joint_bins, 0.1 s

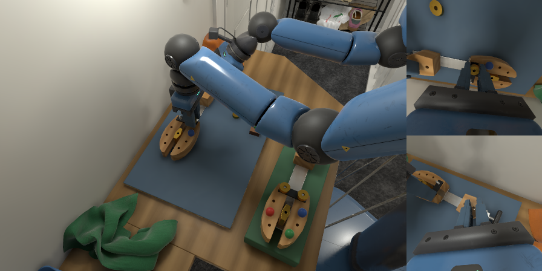R joints -10 5 95 20 -59 152, 595 -61 73, 59 40 -70, 56 -83 0, 13. L joints -16 27 75 0 -102 16, 576 72 68, 0 -1 -100, -1 100 -1, 20. Torso joints 803. Base. Camera 320 488 672, 28 -51 -82, -91 -40 -6

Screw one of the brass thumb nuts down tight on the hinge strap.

128 128 128 128 128 128 36 128 128 127 128 128 85 29 128 128 128 128
